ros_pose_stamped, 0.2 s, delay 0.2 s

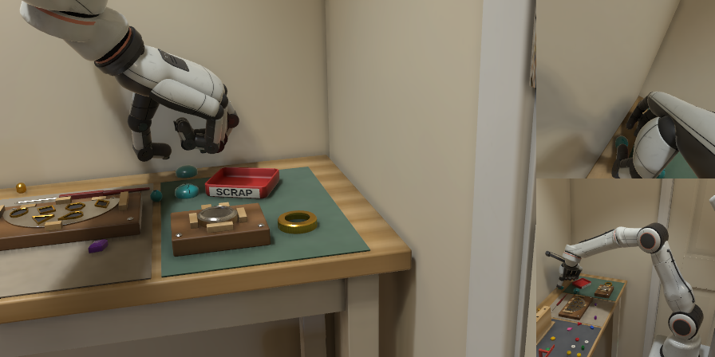R 747 -204 27, 32 8 -94, 25 -97 1, 21, tips 24 37 155, 24 96 156, 9 62 105, -14 57 93, -30 56 85. Camera -144 -270 289, 94 -6 -33, -8 -100 -6
pose: {position: {x: 0.7469, y: -0.2039, z: 0.0266}, orientation: {x: -0.978, y: -0.126, z: -0.165, w: 0.018}}
gripper: {position: 0.0207}
thumb: {thumb_x: 0.0238, thumb_y: 0.0368, thumb_z: 0.1550}
index: {index_x: 0.0239, index_y: 0.0959, index_z: 0.1563}
middle: {middle_x: 0.0092, middle_y: 0.0616, middle_z: 0.1054}
ring: {ring_x: -0.0139, ring_y: 0.0571, ring_z: 0.0934}
little: {little_x: -0.0304, little_y: 0.0558, little_z: 0.0849}

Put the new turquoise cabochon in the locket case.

pose: {position: {x: 0.7465, y: -0.2034, z: 0.0020}, orientation: {x: -0.978, y: -0.126, z: -0.164, w: 0.018}}
gripper: {position: 0.0206}
thumb: {thumb_x: 0.0235, thumb_y: 0.0364, thumb_z: 0.1542}
index: {index_x: 0.0239, index_y: 0.0965, index_z: 0.1567}
middle: {middle_x: 0.0092, middle_y: 0.0617, middle_z: 0.1056}
ring: {ring_x: -0.0139, ring_y: 0.0577, ring_z: 0.0926}
little: {little_x: -0.0301, little_y: 0.0558, little_z: 0.0850}
